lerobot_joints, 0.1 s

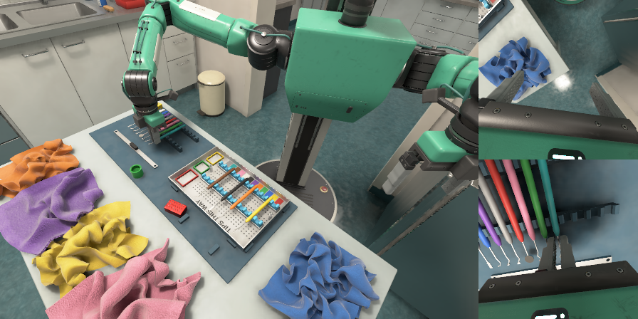R joints 56 107 -69 122 92 -75 47, 345 -557 32, 0 0 -100, 51 86 0, 8. L joints 109 35 -87 102 -72 100 -96, 540 127 251, 0 0 -100, -25 97 1, 110. Torso joints 558. Base. Camera 883 -165 598, -67 -12 -73, -22 97 5
{"right_j1.pos": 56.1, "right_j2.pos": 106.7, "right_j3.pos": -69.4, "right_j4.pos": 121.7, "right_j5.pos": 91.5, "right_j6.pos": -74.6, "right_j7.pos": 47.2, "right_grip.pos": 8, "left_j1.pos": 109.1, "left_j2.pos": 34.7, "left_j3.pos": -87.2, "left_j4.pos": 101.9, "left_j5.pos": -71.5, "left_j6.pos": 100.1, "left_j7.pos": -96.2, "left_grip.pos": 100, "t1.pos": 558.3, "forward.pos": 0.0, "left.pos": 0.0, "turn_left.pos": 0.0}

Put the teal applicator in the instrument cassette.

{"right_j1.pos": 55.5, "right_j2.pos": 106.4, "right_j3.pos": -70.1, "right_j4.pos": 121.6, "right_j5.pos": 90.8, "right_j6.pos": -73.5, "right_j7.pos": 47.4, "right_grip.pos": 8, "left_j1.pos": 109.1, "left_j2.pos": 34.7, "left_j3.pos": -87.2, "left_j4.pos": 102.0, "left_j5.pos": -71.5, "left_j6.pos": 100.1, "left_j7.pos": -96.2, "left_grip.pos": 100, "t1.pos": 558.3, "forward.pos": 0.0, "left.pos": 0.1, "turn_left.pos": 0.0}
